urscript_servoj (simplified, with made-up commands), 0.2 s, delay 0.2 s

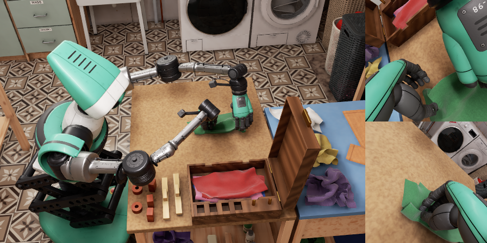R joints 123 10 -85 66 121 -73 -48, 582 113 32, 3 1 -100, -22 98 0, 0, tips 14 46 123, 22 56 125, 3 47 124, -12 47 122, -28 49 110. L joints 125 22 -81 46 102 -89 -43, 710 145 55, -5 25 -97, -34 90 26, 44, tips 15 -17 124, 21 -76 125, 4 -77 125, -12 -77 122, -27 -79 109. Torso joints 57. Base. Camera 746 -1007 1171, -16 70 -70, 98 18 -4
right: servoj([2.1523, 0.1693, -1.4762, 1.1502, 2.1142, -1.2737, -0.8346])
right: rq_move(255)
right: set_thumb([0.014, 0.046, 0.123])
right: set_index([0.022, 0.056, 0.125])
right: set_middle([0.003, 0.047, 0.124])
right: set_ring([-0.012, 0.047, 0.122])
right: set_little([-0.028, 0.049, 0.110])
left: servoj([2.1888, 0.3796, -1.4146, 0.8084, 1.7871, -1.5553, -0.7561])
left: rq_move(139)
left: set_thumb([0.015, -0.017, 0.124])
left: set_index([0.021, -0.076, 0.125])
left: set_middle([0.004, -0.077, 0.125])
left: set_ring([-0.012, -0.077, 0.122])
left: set_little([-0.027, -0.079, 0.109])
set_torso([0.057])
set_base([0.000, 0.000, 0.0000])

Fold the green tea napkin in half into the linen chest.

right: servoj([2.1545, 0.1696, -1.4753, 1.1510, 2.1145, -1.2745, -0.8333])
right: set_thumb([0.017, 0.057, 0.118])
right: set_index([0.021, 0.046, 0.122])
right: set_middle([0.004, 0.045, 0.123])
left: servoj([2.2038, 0.3415, -1.5082, 0.8045, 1.7884, -1.5491, -0.6882])
left: rq_move(138)
left: set_middle([0.004, -0.076, 0.125])
set_base([0.000, 0.000, -0.0001])
